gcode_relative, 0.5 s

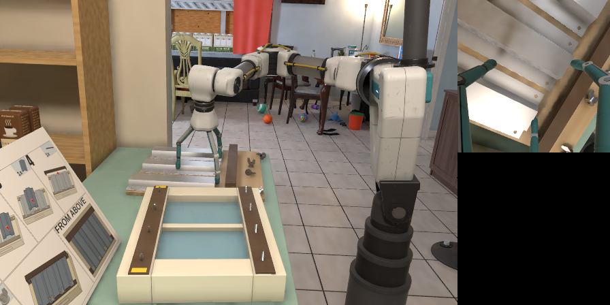R 551 -117 43, 3 -21 -98, -98 -17 1, 156, tips 0 -84 200, 72 42 200, -73 44 200. Base. Camera 257 992 483, 18 -93 -32, -98 -21 4

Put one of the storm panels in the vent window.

G91 G1 X31.9 Y9.4 Z14.8 A0.8 B-0.3 C-0.4 S155.7
M100 (middle) -0.4 -1.0 -0.3
